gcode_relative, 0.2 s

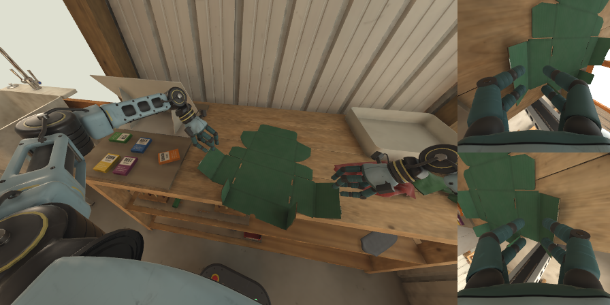R 505 -219 945, 0 55 -84, -1 -84 -55, 25, tips 18 -21 131, 19 21 131, -19 21 131, -19 -21 131. L 507 266 945, 0 -55 -83, 0 -83 55, 26, tips 19 21 131, 19 -21 131, -19 -21 131, -19 21 131. Base. Head 22 48. Camera 124 30 1397, 62 25 -74, 38 -93 0

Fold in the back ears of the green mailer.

T1 G91 G1 X41.5 Y17.4 Z-7.6
T2 G91 G1 X41.7 Y-17.2 Z-7.7 A0.0 B0.0 C0.0 S26.1
